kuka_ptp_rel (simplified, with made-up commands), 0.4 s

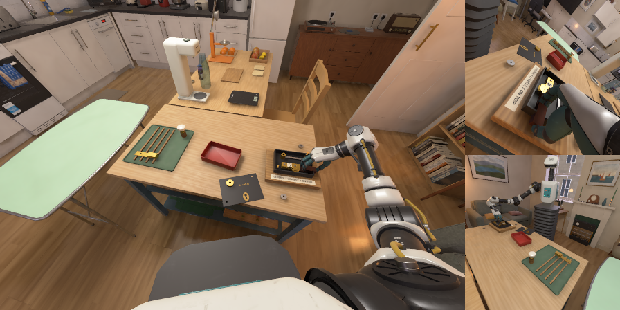R joints 24 46 71 85 -93 -82, 443 -441 812, 3 8 -100, 30 95 9, 44, tips 15 19 124, 23 78 125, 6 78 125, -10 41 57, -21 40 52. Torso joints 331. Base. Head -8 49. Camera 91 -16 1425, 61 -8 -78, -13 -99 0

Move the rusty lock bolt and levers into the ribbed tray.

PTP_REL {A1 -0.43, A2 1.84, A3 1.39, A4 3.29, A5 0.02, A6 1.02}
GRIP(28.9)
SET_ring({ring_x -0.9, ring_y 0.7, ring_z -0.3})
SET_little({little_x -0.5, little_y 1.3, little_z -1.2})
